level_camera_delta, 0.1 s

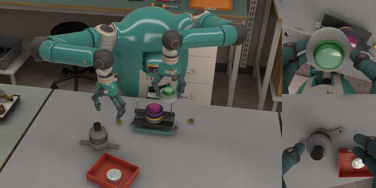R -138 894 1101, 0 100 0, 88 0 -48, 78, tips 0 -48 145, 12 47 147, -12 47 147. L 95 863 1178, -2 100 1, -99 -2 -13, 62, tips 0 40 145, 12 -40 146, -12 -39 146. Base. Camera 1051, -1 59 80, 100 2 0

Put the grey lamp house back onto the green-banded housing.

R464511482500500500501t500499500i500500500m500500500 L461509508500500500485t500471493i500524495m500522495
